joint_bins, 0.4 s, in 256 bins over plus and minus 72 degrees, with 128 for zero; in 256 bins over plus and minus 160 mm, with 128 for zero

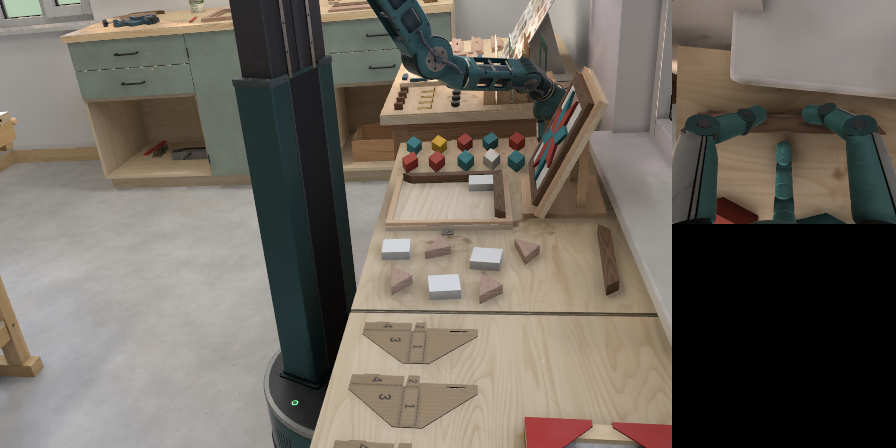R joints -54 22 56 31 -28 118, 397 445 28, 35 19 -92, 0 -98 -20, 44, tips 0 -30 152, 26 15 153, -26 15 153. Torso joints 724. Base. Camera 839 -1175 635, -54 73 -43, 83 55 -11

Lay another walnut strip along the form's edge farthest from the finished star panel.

125 120 141 120 125 138 76 128 128 128 128 128 128 128 128 128 128 128 128 128
